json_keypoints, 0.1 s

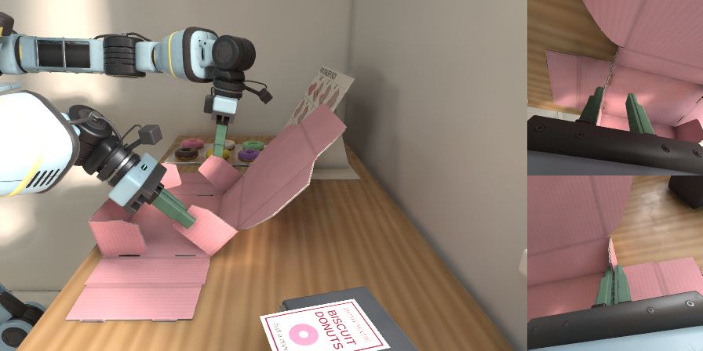R 599 -153 78, 73 1 -69, 1 -100 -1, 2. L 631 110 122, -18 -1 -98, 0 -100 1, 36. Base. Camera 714 -726 368, 2 94 -35, 100 -2 0
{"right": {"points": [512.0, -154.5, 160.1, 599.2, -142.1, 78.0, 599.4, -163.8, 77.7]}, "left": {"points": [653.4, 110.9, 240.2, 631.3, 81.6, 122.5, 631.3, 137.6, 122.0]}, "base": [0.0, 0.0, 0.000]}

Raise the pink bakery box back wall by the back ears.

{"right": {"points": [513.0, -154.8, 157.8, 600.0, -143.5, 75.3, 600.1, -163.5, 75.1]}, "left": {"points": [653.9, 119.9, 211.7, 629.7, 92.7, 94.5, 629.6, 144.6, 93.9]}, "base": [0.0, -0.1, 0.000]}
